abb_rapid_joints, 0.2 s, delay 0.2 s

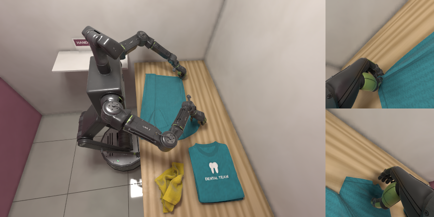R joints 71 35 -84 89 38 -71 74, 596 -166 47, 2 0 -100, 98 -21 2, 60, tips 15 9 124, 21 84 126, 4 84 125, -13 85 121, -27 87 109. L joints 87 50 -114 77 75 -28 28, 603 311 16, 0 0 -100, -98 21 0, 0, tips 14 -48 121, 24 -57 125, 3 -58 125, -13 -52 122, -27 -54 109. Torso joints 403. Base. Camera 168 -668 1020, 16 54 -82, 98 -19 7
T_ROB_R: MoveAbsJ [71.0,34.6,-84.2,88.7,37.9,-71.0,74.0], vmax, fine, tool0;
T_ROB_R: g_MoveTo 59.6;
T_ROB_R: Set_thumb [14.8,9.4,124.3];
T_ROB_R: Set_index [21.0,84.0,125.5];
T_ROB_R: Set_middle [3.9,84.1,125.4];
T_ROB_R: Set_ring [-12.7,84.9,121.4];
T_ROB_R: Set_little [-27.3,86.7,109.1];
T_ROB_L: MoveAbsJ [86.9,49.7,-114.3,77.3,75.3,-28.5,28.4], vmax, fine, tool0;
T_ROB_L: g_MoveTo 0.0;
T_ROB_L: Set_thumb [13.6,-48.3,120.6];
T_ROB_L: Set_index [23.7,-56.8,125.0];
T_ROB_L: Set_middle [3.1,-57.9,125.4];
T_ROB_L: Set_ring [-12.6,-52.0,121.8];
T_ROB_L: Set_little [-27.3,-54.2,108.8];
Set_torso [403.1];
Set_base [0.0,0.0,0.0];

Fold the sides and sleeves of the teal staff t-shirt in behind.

T_ROB_R: MoveAbsJ [68.8,35.7,-84.7,91.7,35.4,-71.4,76.6], vmax, fine, tool0;
T_ROB_R: g_MoveTo 57.9;
T_ROB_R: Set_thumb [14.8,10.4,124.3];
T_ROB_R: Set_index [21.0,83.0,125.5];
T_ROB_R: Set_middle [3.9,83.1,125.4];
T_ROB_R: Set_ring [-12.7,83.9,121.4];
T_ROB_R: Set_little [-27.3,86.2,109.1];
T_ROB_L: MoveAbsJ [86.7,49.6,-114.4,77.0,75.5,-28.4,28.1], vmax, fine, tool0;
T_ROB_L: g_MoveTo 0.5;
T_ROB_L: Set_thumb [20.7,-78.7,101.4];
T_ROB_L: Set_index [19.5,-35.3,114.7];
T_ROB_L: Set_middle [4.5,-45.5,119.3];
T_ROB_L: Set_ring [-12.6,-51.8,121.8];
T_ROB_L: Set_little [-27.1,-55.0,108.8];
Set_base [0.1,0.0,0.0];
